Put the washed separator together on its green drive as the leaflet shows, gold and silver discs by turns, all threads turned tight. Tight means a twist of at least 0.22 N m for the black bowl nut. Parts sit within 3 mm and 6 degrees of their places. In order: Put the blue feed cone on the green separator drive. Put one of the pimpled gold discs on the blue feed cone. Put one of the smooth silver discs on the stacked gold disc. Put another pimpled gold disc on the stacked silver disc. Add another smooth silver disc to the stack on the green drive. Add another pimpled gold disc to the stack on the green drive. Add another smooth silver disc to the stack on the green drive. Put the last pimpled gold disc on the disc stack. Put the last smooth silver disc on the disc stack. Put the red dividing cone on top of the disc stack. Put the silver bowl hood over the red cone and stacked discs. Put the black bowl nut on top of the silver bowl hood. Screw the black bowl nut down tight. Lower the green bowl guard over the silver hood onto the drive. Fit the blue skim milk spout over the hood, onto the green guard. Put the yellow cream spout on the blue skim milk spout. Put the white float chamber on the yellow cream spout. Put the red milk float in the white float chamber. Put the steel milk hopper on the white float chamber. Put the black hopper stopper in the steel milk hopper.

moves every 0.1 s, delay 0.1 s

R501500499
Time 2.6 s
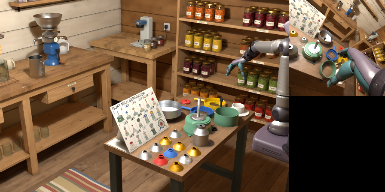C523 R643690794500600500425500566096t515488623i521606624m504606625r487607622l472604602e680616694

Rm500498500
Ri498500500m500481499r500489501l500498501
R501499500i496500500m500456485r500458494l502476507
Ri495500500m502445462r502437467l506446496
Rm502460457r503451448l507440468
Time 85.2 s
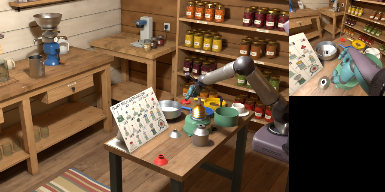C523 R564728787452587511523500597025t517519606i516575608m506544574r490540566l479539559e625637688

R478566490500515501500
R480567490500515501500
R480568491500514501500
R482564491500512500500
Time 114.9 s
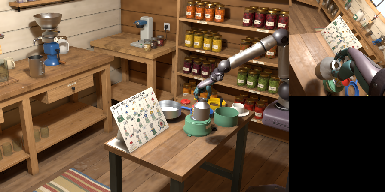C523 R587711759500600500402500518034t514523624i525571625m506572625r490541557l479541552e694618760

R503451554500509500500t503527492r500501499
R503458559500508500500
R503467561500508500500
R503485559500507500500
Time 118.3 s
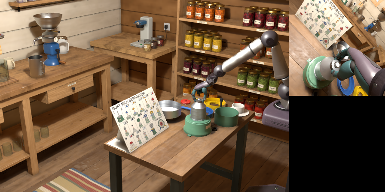C523 R589732797500600500407500536034t515523624i524572625m506572625r490543556l478541551e680623768

Rt501521494i498489497m500490497
Rt500507498i499496499m500497499
R502498500t500499500i500501500m500501500
R502497500t500497500i500503500m500503500
Rt500496500i500505500m500505500
R501495500t500491500i500508500m500509500r500500503l500499502
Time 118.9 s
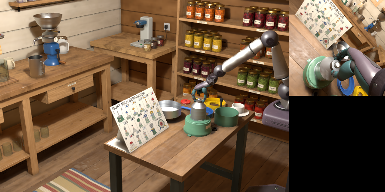C523 R589732797500600500407500536038t515521624i524574625m506574625r490543556l478541551e680623768

R501486500500501500500t500493500i500505500m500505500r500499504l500498505
R504473501500503500500r500498507l500499504
R520459501500509500500r500499504
R539452501500516501500r500501503l501500502
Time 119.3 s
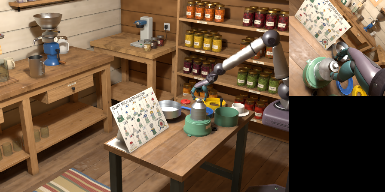C523 R589727797500600500407500537052t515513624i524580625m506581625r490541561l478540555e683622767

R556454500499522500500r500500502
R564466500499526500500r500500502l500500502
R557499502500530500500l500500502
R544533503500531500500r500499501
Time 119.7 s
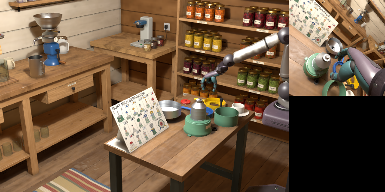C523 R606711797500600499419500558053t515513624i524580625m506581625r490541564l478540557e704616761

R525560502500532499500r500499501
R512572501500532499500r500499501e434519455
R504576500501532499500l501499501e419532445
R502577500501532500500
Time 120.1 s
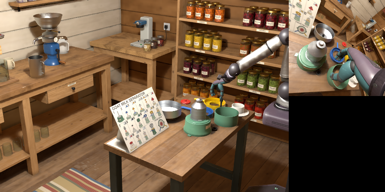C523 R617728798500600499448501585053t515513624i524580625m506581625r490540566l478540559e697618753

R502576500500530500500
R502575501500528500500
R502571501500524500500
R502563501500519500500
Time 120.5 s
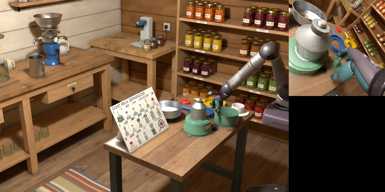C523 R617756798500600500483500599053t515513624i524580625m506581625r490540566l479539560e668636736

R502549500500512501500
R502534500500507501500
R501518500
R501507500500501500500
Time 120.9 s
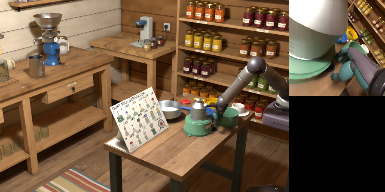C523 R618776798500600500502500600053t515513624i524580625m506581625r490540566l479539560e654652731

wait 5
R500499500
hold
hold
hold
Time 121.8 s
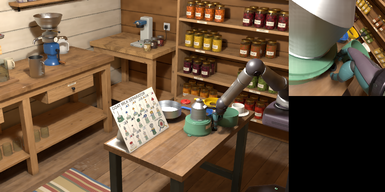C523 R617778798500600500503500600053t515513624i524580625m506581625r490540566l479539560e653654731

R501505500
R502511500
R502514500
R502513500
R501508500
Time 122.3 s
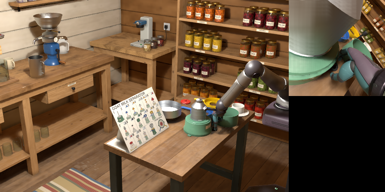C523 R617781798500600500503500600053t515513624i524580625m506581625r490540566l479539560e651657730

hold
hold
hold
Rt500512500i500488500m500488500
hold
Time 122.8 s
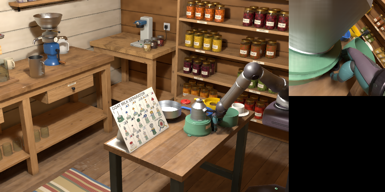C523 R617783798500600500503500600053t515513624i524580625m506581625r490540566l479539560e650659730

Rt500511500i500489500m500488500
Rt500499500m500498500
Rt500504499i500498499m500498499l500500499
Rt501512497i499496498m500496497r500500497l500500498
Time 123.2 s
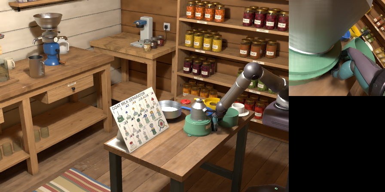C523 R617783798500600500503500600033t515521625i524569626m506570626r490540566l479539560e650659730

Ri499497499m500496498l501500497
Rt501512498i499495499m500494499r500500497
R501492500500499500500r500500497l501501497
R501479500500497500500r500500497
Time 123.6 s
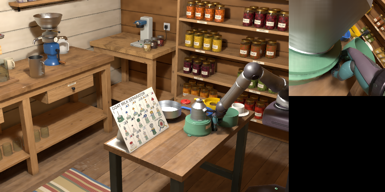C523 R617783798500600500503500600032t515523624i524569625m506571625r490540563l479539557e650659730

R501460501500490500500r500500497l500500498e524464508
R501442501500479500500m500494498r500500497l500500498e539449511
R501430501500469500500
R502425500500462500500i500494499m500493498r500501498l500501498
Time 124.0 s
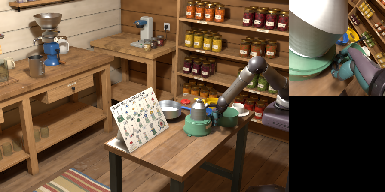C523 R617771798500600500491500600032t515523624i523569625m506570626r490540560l479539554e657648732

R502426500500458500500t501514497i499493499
R502429500499457500500t501516496m500492497r499501499
R501437500499459500500i499492498r499501499l500501499e575455563
R501448501500466501500m500491497e563470554
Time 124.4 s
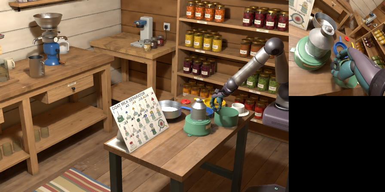C523 R617745797500600500444501583031t515523624i524568626m506570625r490541558l479540552e682625745

R501460500501473501500t501514496i499493498m500492497r500501499l500501499e549483539
R501466500500477500500t500511498i499495499m500494498r500501499e540490529
R501469500500478500500
R501468501500478500500r500502499
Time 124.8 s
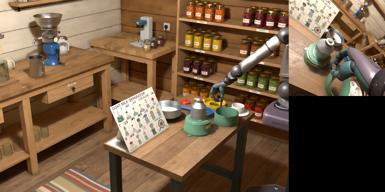C523 R617728798500600500417500556031t515523624i524568625m507570625r490542556l478542551e703616762

R501469500500477500500
R501469500500477500500
R501469500500476500500
R500464500500473500500
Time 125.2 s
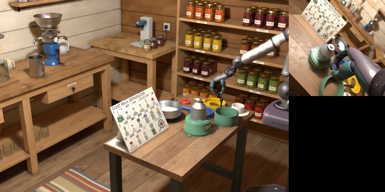C523 R618717798501600500405501532032t515522624i524568625m507570625r490543556l478542551e712615766

R499454499500465500500
R496443499500457501500t501513497
R488438500499452501500
R476442500499450500500t501515497i499494499m499493498
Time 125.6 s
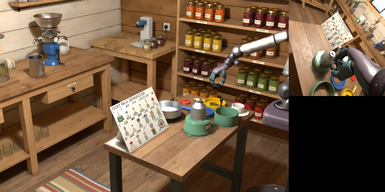C523 R617702797501600500400501491031t515522624i524568625m507570625r490543556l478542551e716615765

R458456501500450500500t501516496i499493498m499492497e440510532
R446477501500450500500
R442507502499450500500t501516496
R449533501499451499500
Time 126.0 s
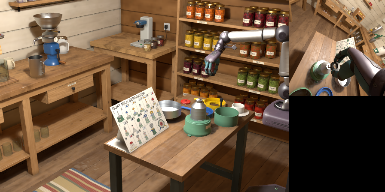C523 R604684797500600501424500435031t515523624i524568625m506570625r490543556l478542551e697618774

R466557501500453499500
R483568500500456500500
R495570500500461500500
R500564500499467501500
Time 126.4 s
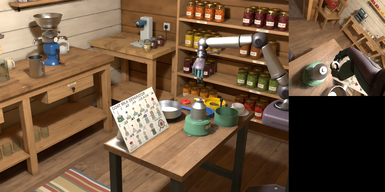C523 R589701798501600500474501403031t515523624i524568625m506570625r490543556l478542551e671633789

R501550500500477500500m500492498
R502533500500486500500t501511498i500495499m500495499
R502516499500493500500
Rm500494498
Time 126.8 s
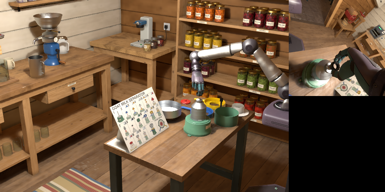C523 R589720797501600500507500400031t515523624i524568625m506570625r490543556l478542551e661643794

hold
hold
hold
hold
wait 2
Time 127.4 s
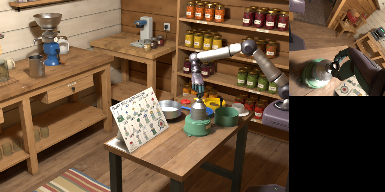C523 R589722797501600500510500400031t515523624i524568625m506570625r490543556l478542551e660643794

hold
hold
hold
R502499501
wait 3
R503504500e498500497
R504508499
R504509499
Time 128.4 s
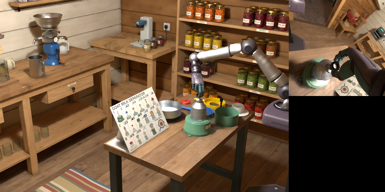C523 R589722798501600500509500400031t515523624i524568625m506570625r490543556l478542551e660643794

R503508500
R502506501
R501505500
hold
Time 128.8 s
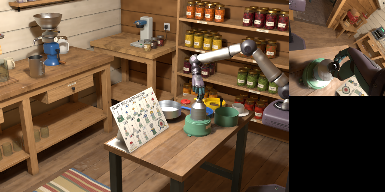C523 R590726797501600500509500400031t515523624i524568625m506570625r490543556l478542551e660644794

Rt500512497i499496499
Rt500514497
Rt500516496i499495499m500494498
Rt500518496i499494499m500493498
R501500500500502500500
R501500500500513500500
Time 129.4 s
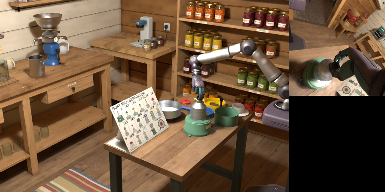C523 R590726798501600500509500400031t515522624i524567625m506569625r490543556l478542551e659644794

R501500499500527501500
R501500499501543501500
R501500499501554500500
R501500500500561500500e533468475
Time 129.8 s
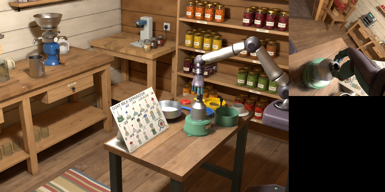C523 R590726797500600500473500404031t514523624i524567625m506569625r490543556l478542551e665639793

R501501500500563500500
R501501501501563500500
R502501501501562500500
R502501501501557501500t503517496
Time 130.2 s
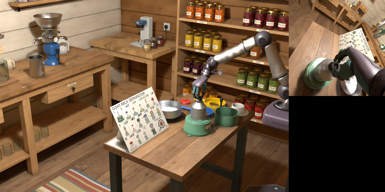C523 R589726797501600500413501451030t513523624i524567625m506570625r490543556l478542551e676628783

R503501501501552500500
R503501501501547500500
R503501501501542499500
R503501501501539499500t502514497i498491498m500490498
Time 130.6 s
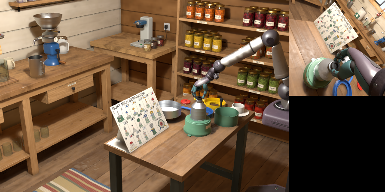C523 R589726797500600499402500520031t515525624i524569626m506571625r490543556l478542551e682623765

R503502501501538499500e485513437
R503502501501540499500
R504502501501542499500
R504501501501544498500
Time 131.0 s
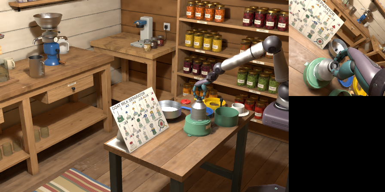C523 R589726797499600498420500559031t516524624i524569626m506571625r490543556l478542551e678626748

R504501500501551498500
R504501500501557498500
R504501499501562498500t498515496
R504501499501563498500
